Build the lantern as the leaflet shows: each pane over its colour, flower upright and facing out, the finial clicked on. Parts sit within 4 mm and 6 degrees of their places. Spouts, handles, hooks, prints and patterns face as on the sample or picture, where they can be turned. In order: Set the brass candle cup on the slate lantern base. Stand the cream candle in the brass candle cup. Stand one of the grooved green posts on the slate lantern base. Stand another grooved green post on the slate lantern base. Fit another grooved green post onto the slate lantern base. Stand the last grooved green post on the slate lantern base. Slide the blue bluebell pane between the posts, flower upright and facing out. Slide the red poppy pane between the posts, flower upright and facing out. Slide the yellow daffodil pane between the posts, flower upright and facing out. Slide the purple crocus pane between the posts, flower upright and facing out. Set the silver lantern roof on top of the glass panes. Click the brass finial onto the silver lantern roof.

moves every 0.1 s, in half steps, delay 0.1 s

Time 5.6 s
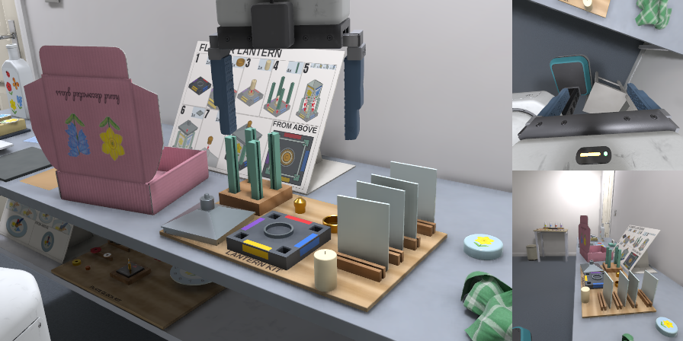C520 R507538383500600500595500468110e430430366

hold
B504500503
B513500510
B524500521
B533501533
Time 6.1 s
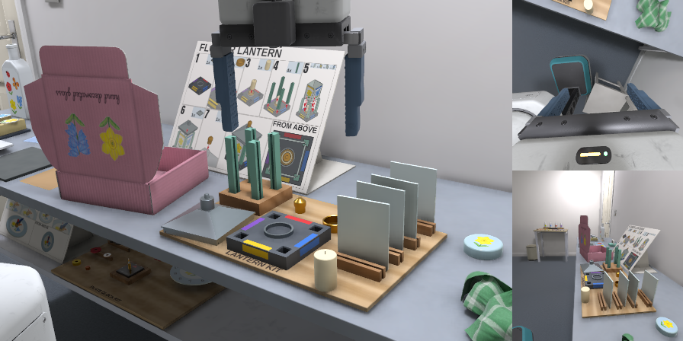C520 R508538386500600500595500469110e430430369

B540501543
R500500502 B543501548
B542502550
B536502547
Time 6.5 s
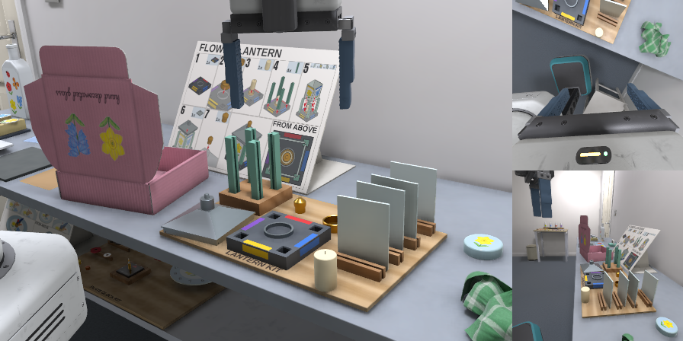C520 R509538412500600500597500476110e433430386

B526502538
B514503525
hold
R500498494
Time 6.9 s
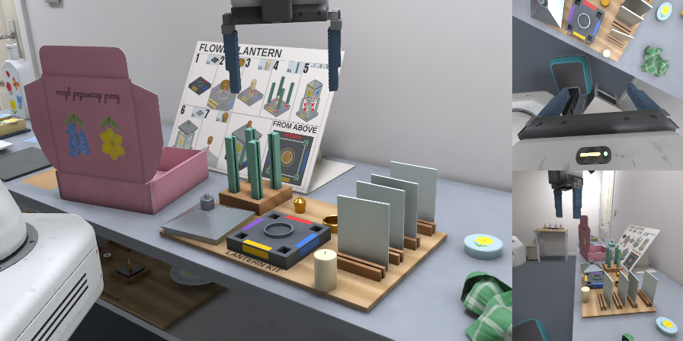C520 R508538428500600499599500484110e435430399

hold
hold
hold
hold
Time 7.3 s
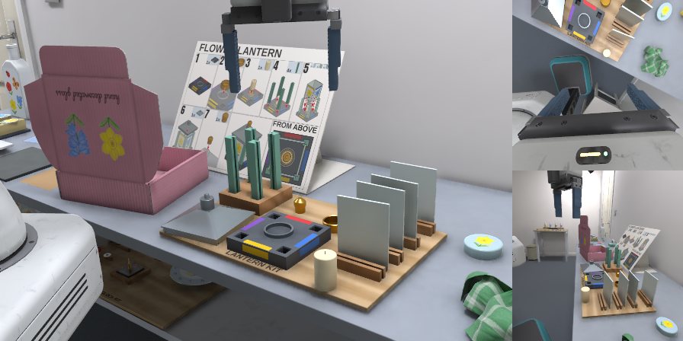C520 R508538428500600500599500484110e435430399

hold
hold
hold
R500498502500500500460 B500500500
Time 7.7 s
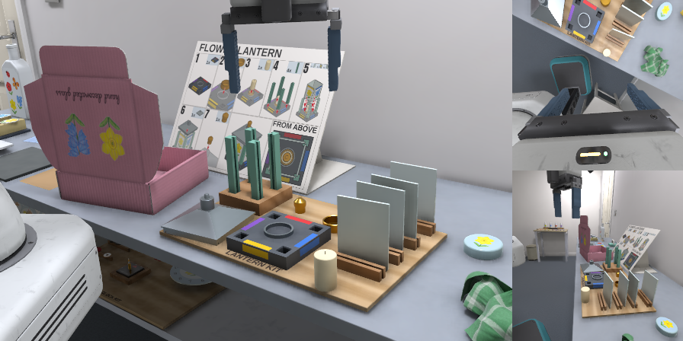C520 R508538427500600500599500484110e435430399

R500490510500502500460
R500484520500502500460
R501504546500506500460
R504532570500510500460
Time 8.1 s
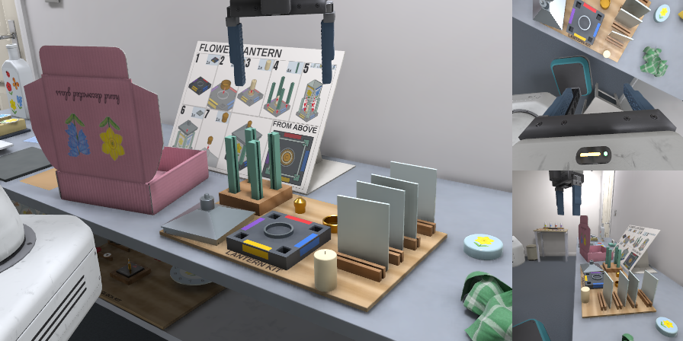C520 R508536430500600500598500483092e434430398

R510556584500510500500
R514568586500510500500
R518576584502512500500
R524580579502512500500
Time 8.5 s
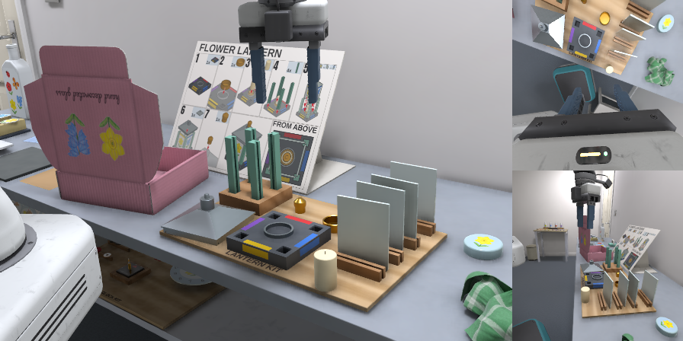C520 R510549448500600499597500475057e444433408

R528582577502512500500
R532582575500510500500
R536580573500510500500
R542580569502512500500
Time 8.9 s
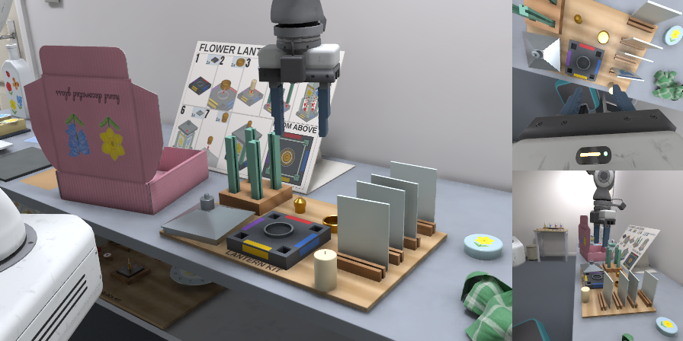C520 R516566464499600499594500467057e459443422

R543584565502512500500
R545586561502510498500
R541586553502508498500
R537584541500506500500
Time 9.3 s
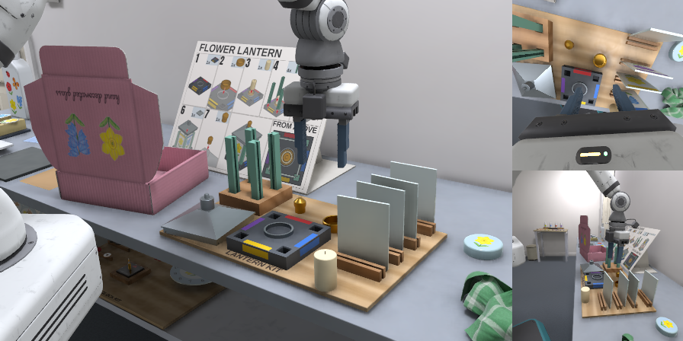C520 R525584478499600500591500460057e472457435

R527568525500504500500
R514550514
R504532504502502498500
R502520500
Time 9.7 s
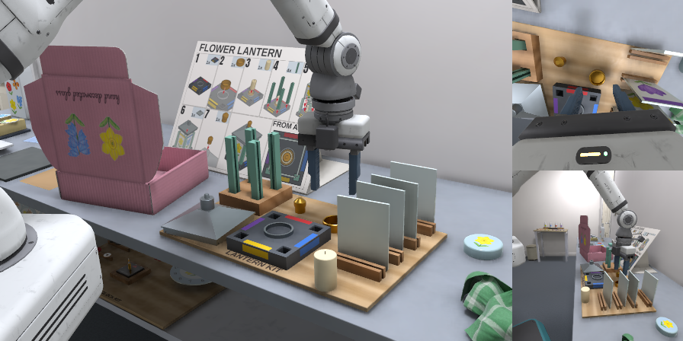C520 R530598483499600499590500457057e480470443

R502512500
R500508500
hold
hold
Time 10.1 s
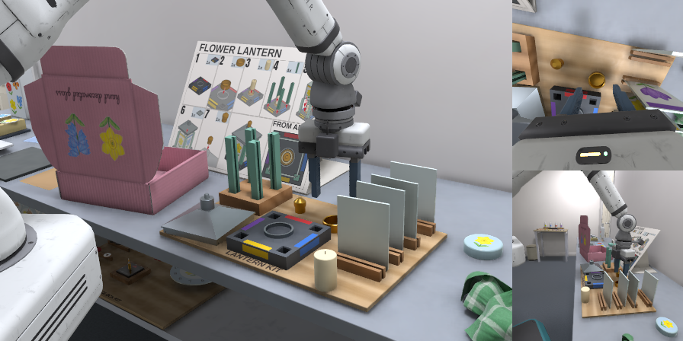C520 R530600483500600500590500457057e481472444

hold
R500514500
R498532502
R498544504
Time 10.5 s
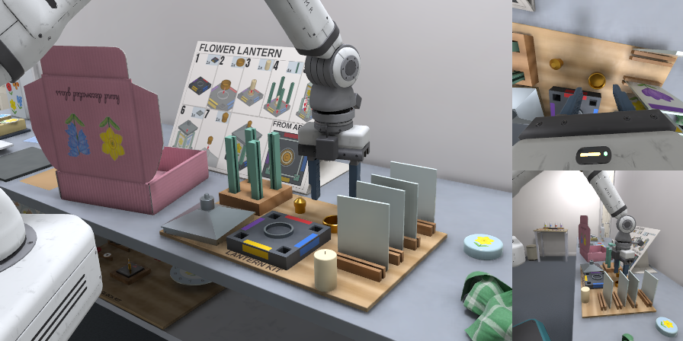C520 R530602483500600500590500457057e482473444

R500544502
R500536500
R500524500500500500460
R500516500500500500460
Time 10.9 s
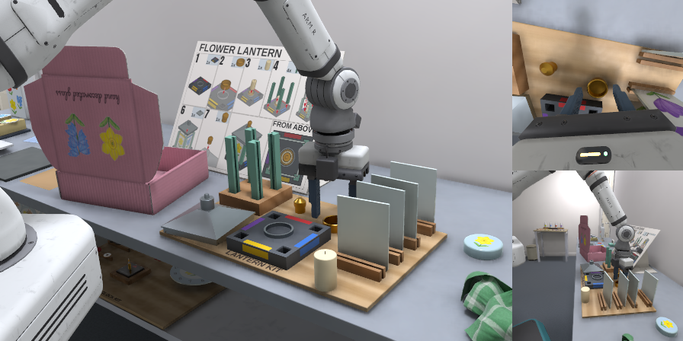C520 R530611484500600500590500457057e484479446

R500510500500500500460
R500504500500500500460
R500500500500500500460
hold
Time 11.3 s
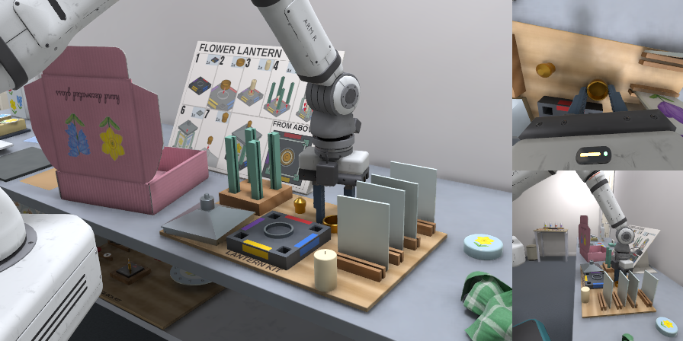C520 R530613484499600500590500457040e485480447

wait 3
R500484500
R498464500
R496436498
R492418494
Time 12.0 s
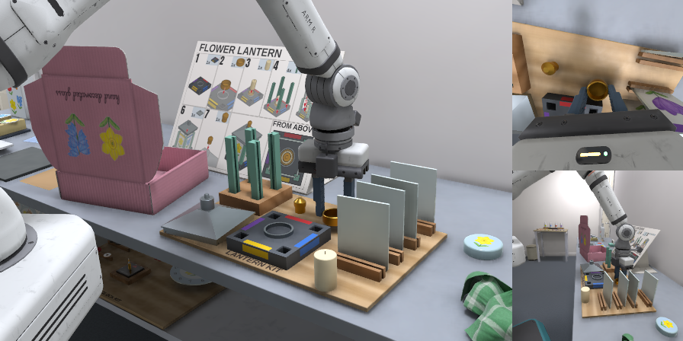C520 R529608484499600500590500457040e484478446

R472422485
R445440473
R423468464
R413492460
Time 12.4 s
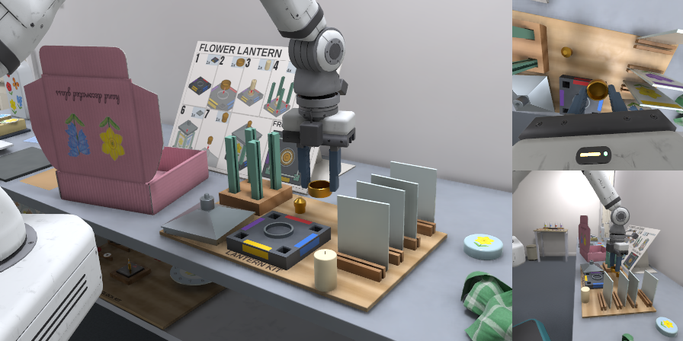C520 R522593480500600500590500457040e476465441

R419520462
R437538469
R464542483
R484536492
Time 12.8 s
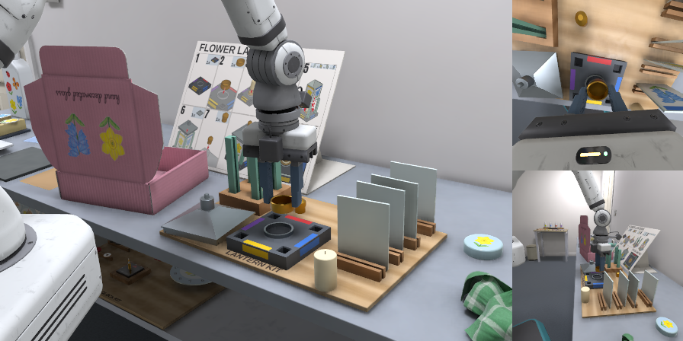C520 R506598472500600500590500457040e470459440

R496526498
R498518498
R500510500
R500506500
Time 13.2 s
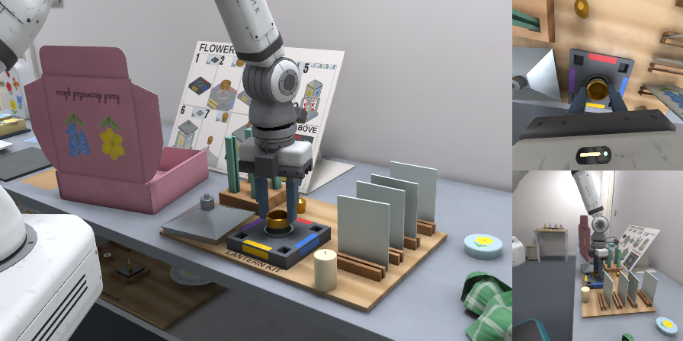C520 R505603472499600500590500457040e472462442

hold
hold
hold
R500504500
R500510500
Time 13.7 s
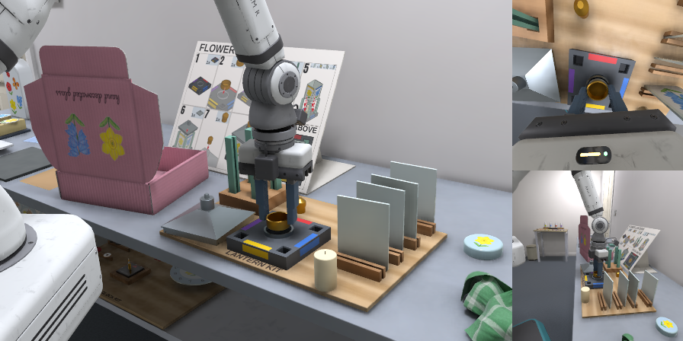C520 R505604472500600500590500457040e473462442

R500514500
R500512500
R500508500
R500504500
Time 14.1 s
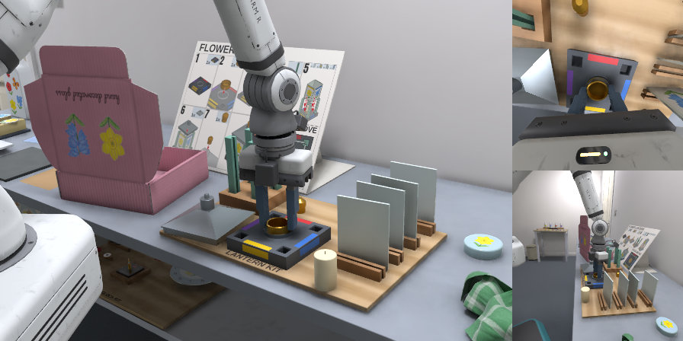C520 R505606472499600500590500457040e474464443

hold
hold
R500502500500500500511
hold
hold
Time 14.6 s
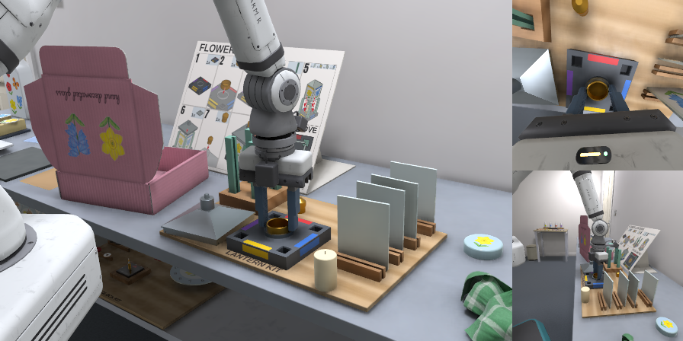C520 R505607472499600499590500457048e474464443

hold
R500490500
R500474500
R504452490500502500500
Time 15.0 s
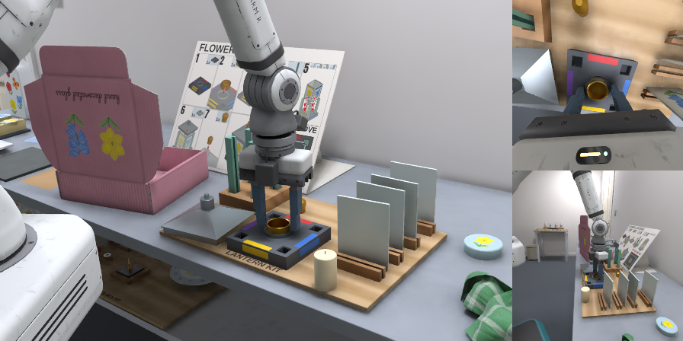C520 R505605472499600500590500457051e474464443

R511434474500506500500
R523434449500510500500
R532446425500514500500
R540464409500518500500
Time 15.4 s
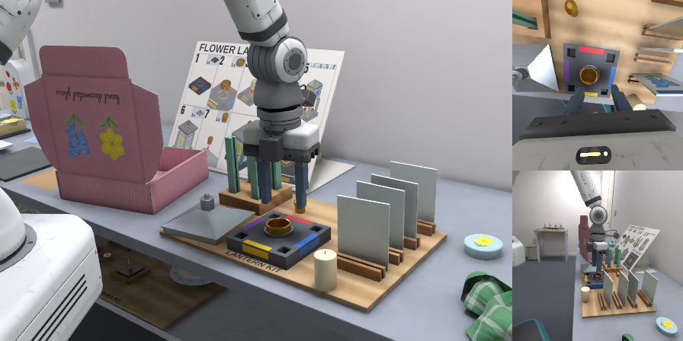C520 R508593464500600500588500452051e470456435

R544480403500522500500
R544496405500520500500
R540514413500518500500
R531526435498514500500
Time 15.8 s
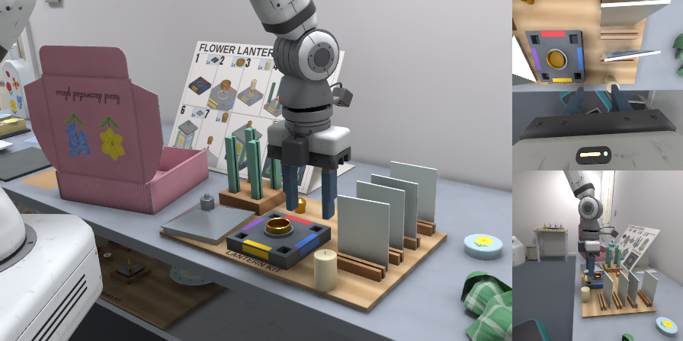C520 R517590444500600501580501440051e473451422

R517534462498508500500
R508530484
R502522494500502498500
R500514500
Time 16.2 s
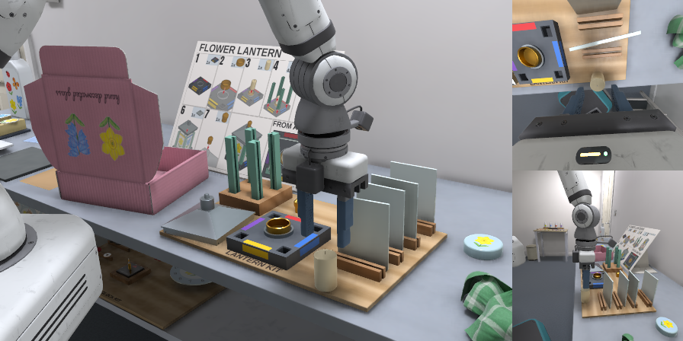C520 R521596437499600500576501436051e479455419

R500510502
hold
R500502500
hold
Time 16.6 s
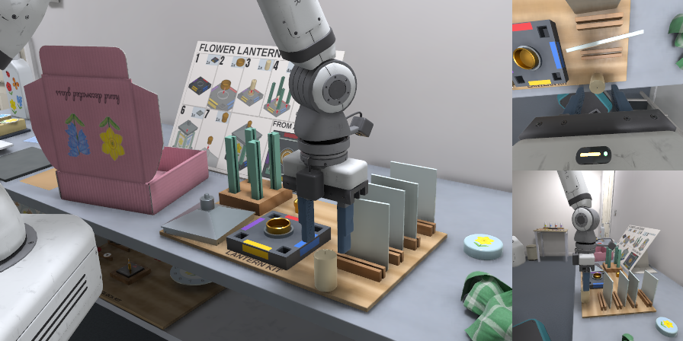C520 R521598437500600500576500435051e481456419

hold
hold
R498512500
R498524500
R498532500
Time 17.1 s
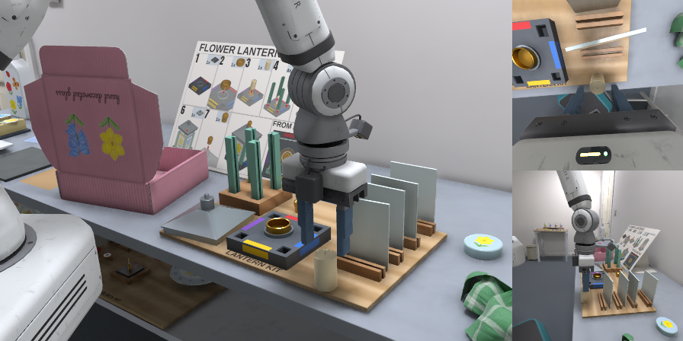C520 R520600437500600500576500435051e481457419

R500532500
R500526500
R500518500500500500460
R500510500500500500460
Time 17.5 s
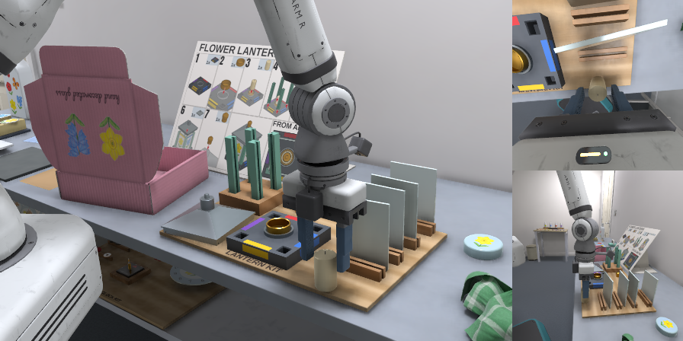C520 R520606437500600500576500435051e485461421

R500506500500500500460
R500504500500500500460
R500502500500500500463
hold
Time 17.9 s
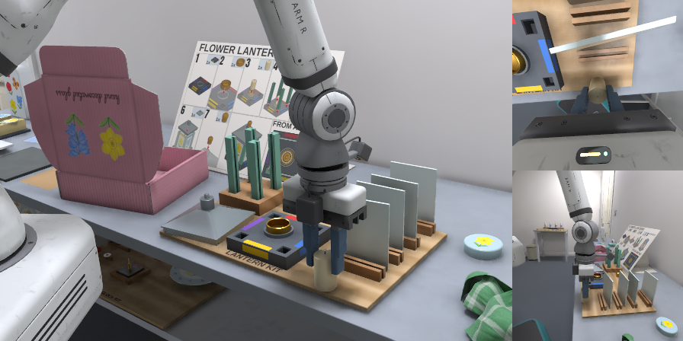C520 R520607437500600500576500435032e486462422

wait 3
R498484502
R496466510
R487448530
R477438551
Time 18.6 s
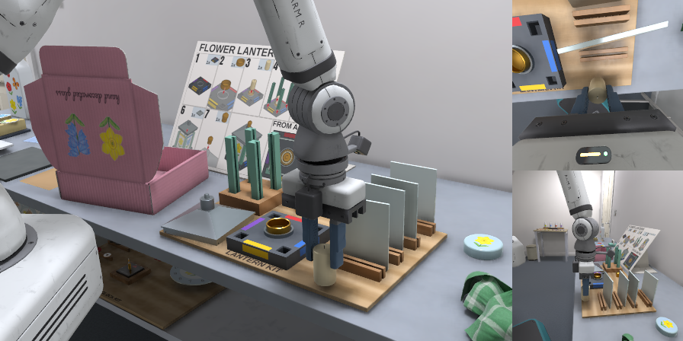C520 R520604438500600500576500435032e484460421

R468442571
R462452581
R460462589
R460472591
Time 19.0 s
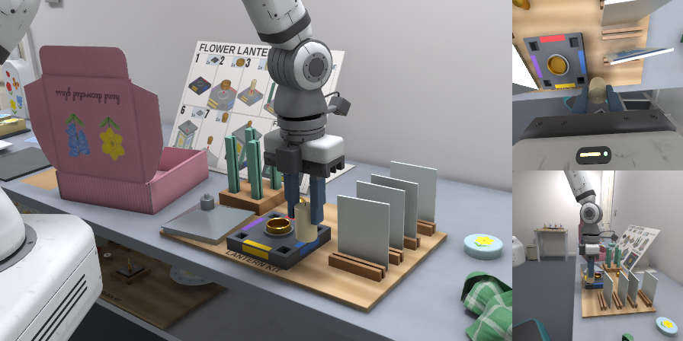C520 R514592452500600500576500435032e473453426

R464492583
R470512571
R481524544500500502500
R490528520
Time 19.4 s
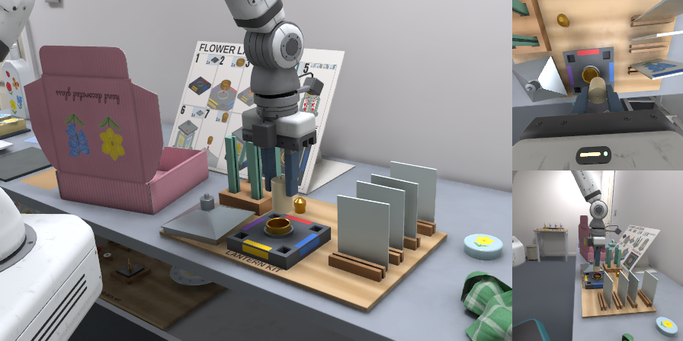C520 R507589467500600500576500435032e467453435

R496524506
R500516502
R500510500
R500506498
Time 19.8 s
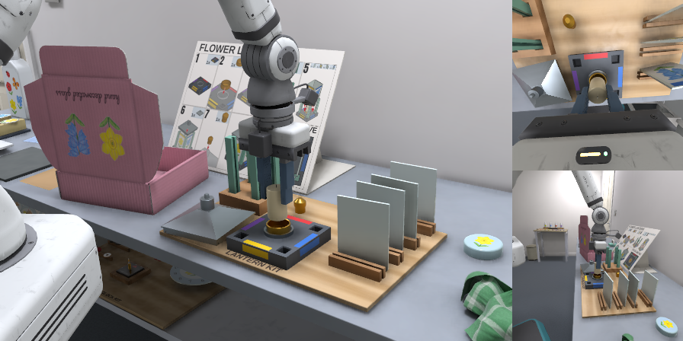C520 R505595472499600500576500435032e468457439

hold
hold
R502500500
hold
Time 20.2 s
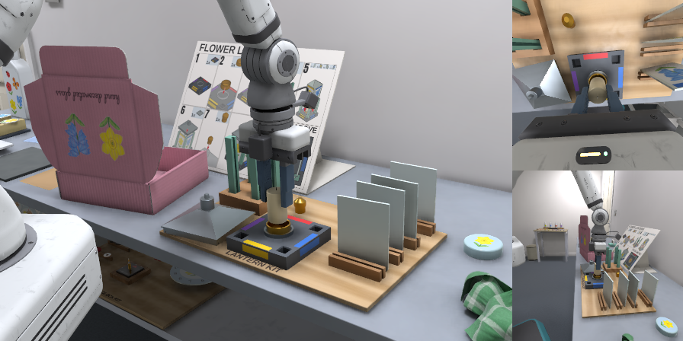C520 R505596472499600500576500435032e469457439

R500500500
R498506500
R500514500
R500518500
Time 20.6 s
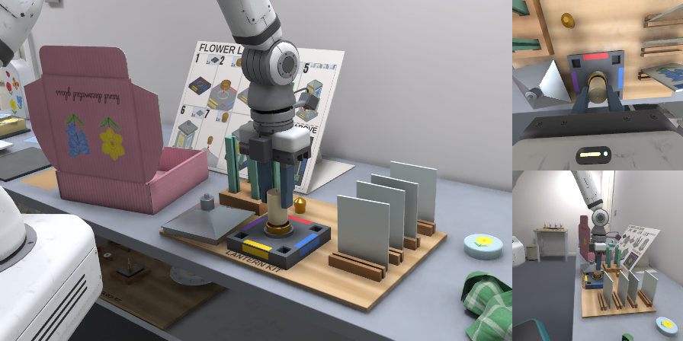C520 R505597472499600500576500435032e469457439

R500518500
R500514500
R500510500
hold
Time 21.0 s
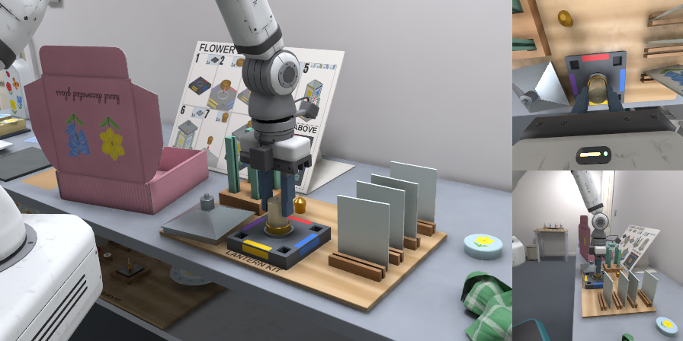C520 R505600472499600500576500435032e471460441

R500502498
hold
hold
R500502500500500500512
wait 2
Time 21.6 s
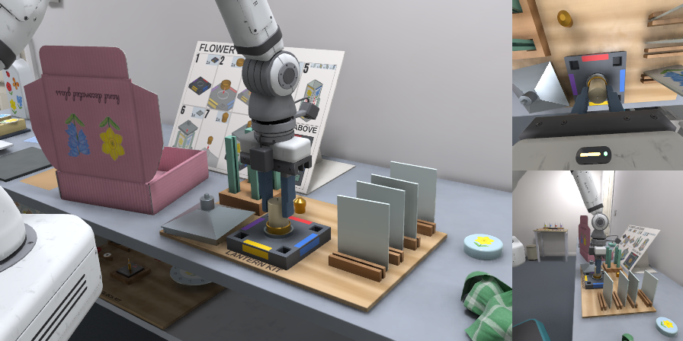C520 R505600472500600500576500435032e471460441

hold
hold
hold
R500492498
R500476498
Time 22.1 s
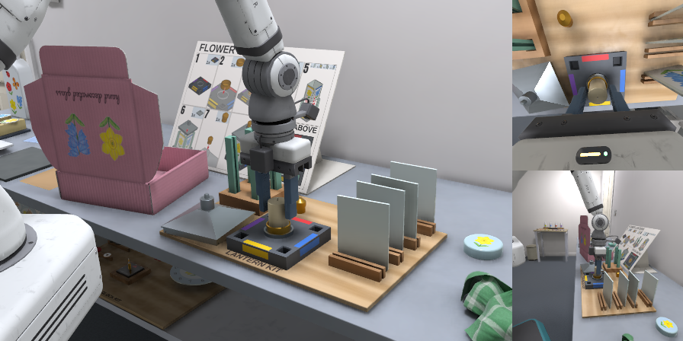C520 R505601472500600500576500435044e471460441

R498452502
R498428506
R495418522500500500489
R489420544
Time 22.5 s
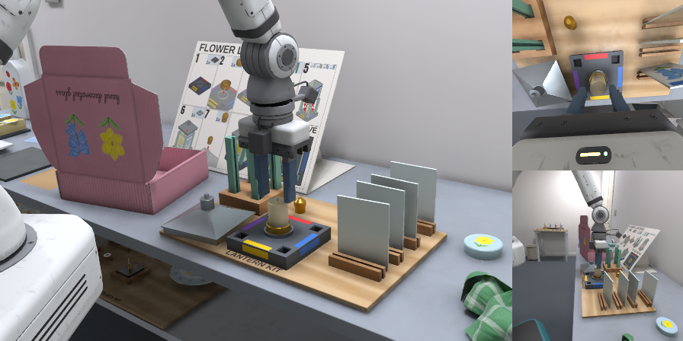C520 R505591472500600500576500435044e467454437

R484430566
R480442582
R478454589
R478462593
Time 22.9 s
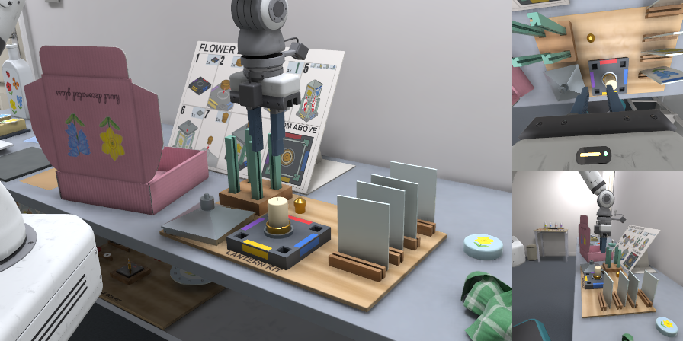C520 R502576485500600500576500435033e458450437

R480476588
R482494580
R485512560
R493524534
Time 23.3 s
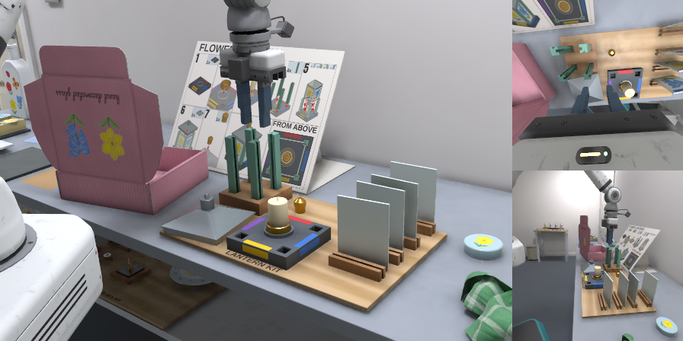C520 R498571504500600499576500435033e455453445

R498526512
R500518502
R498512500
R498508500
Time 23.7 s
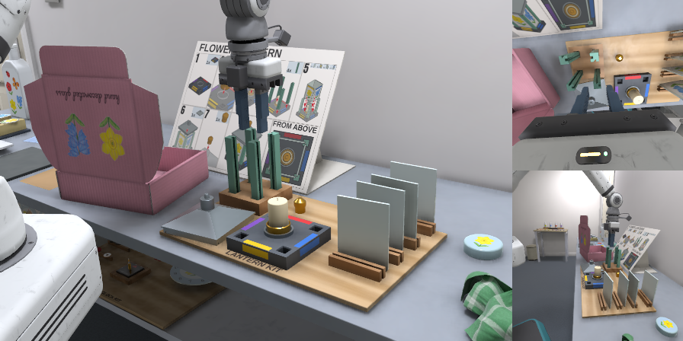C520 R497576508500600500576500435033e456457449

R500506500
hold
hold
hold
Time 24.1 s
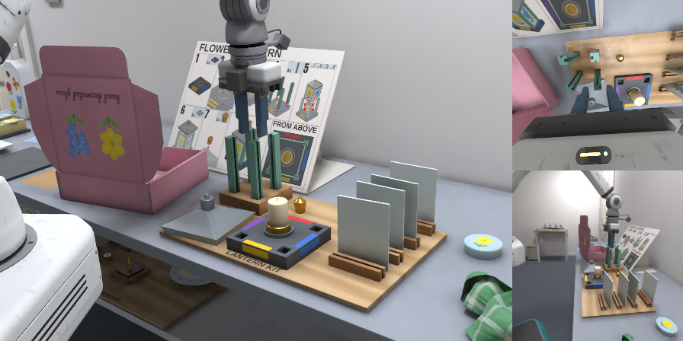C520 R496577508500600500576500435033e457457450

R500512500
R500526500
R500536500
R500536500
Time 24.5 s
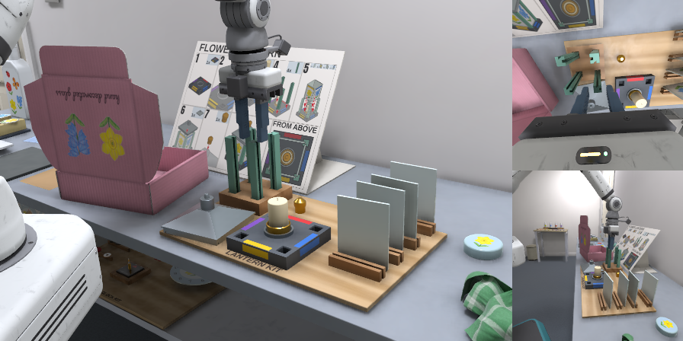C520 R496581509500600500576500435033e457458451

R500528500
R500520500500498500468
R500512498
R502508500
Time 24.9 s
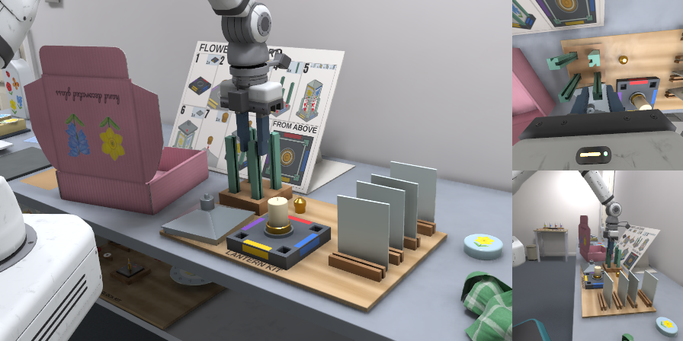C520 R496586508500600500577500436032e459462453

hold
hold
hold
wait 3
R498484500
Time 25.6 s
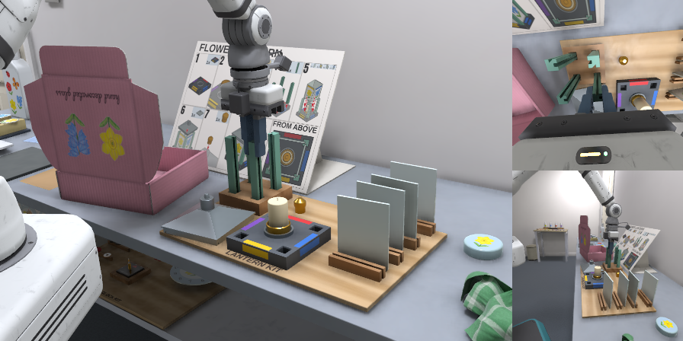C520 R497587508500600500577500436015e459462454

R498466498
R500448496
R498440492
R495436470
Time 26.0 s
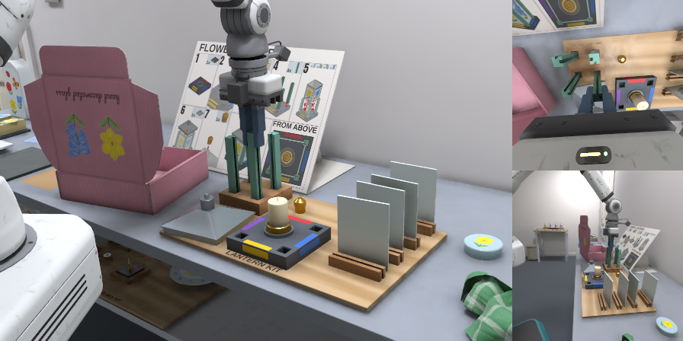C520 R496581508500600500577500436015e458459451

R489442440
R484458414
R482476402
R480494396498502500500
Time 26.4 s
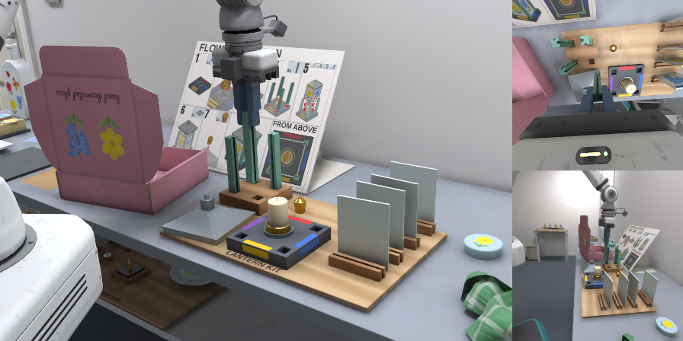C520 R494569497500600500577500436015e453448440

R482506396
R484526410
R486542430
R493544460
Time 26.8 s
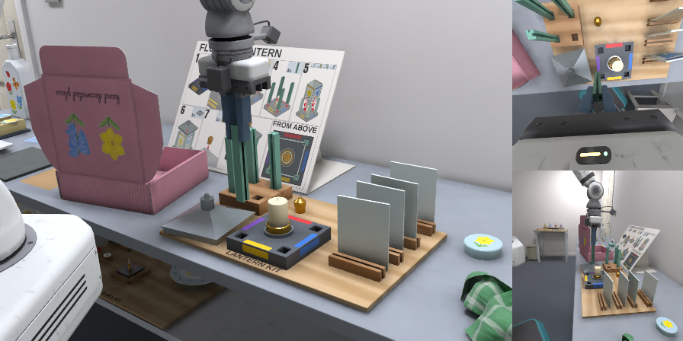C520 R490570476500600500576500435015e450441429

R498538482
R500528496
R500518500
R500510500
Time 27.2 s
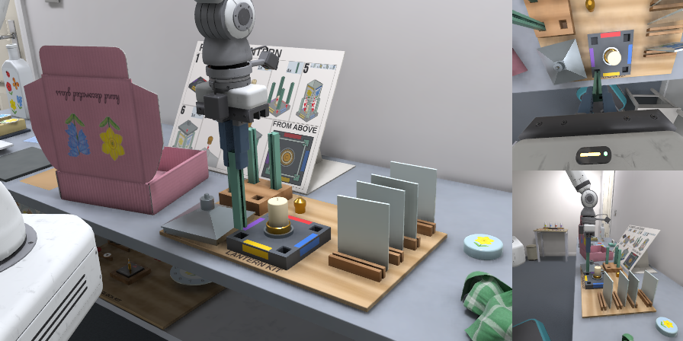C520 R489579470500600499576500435015e453443431

R500506500
hold
hold
hold
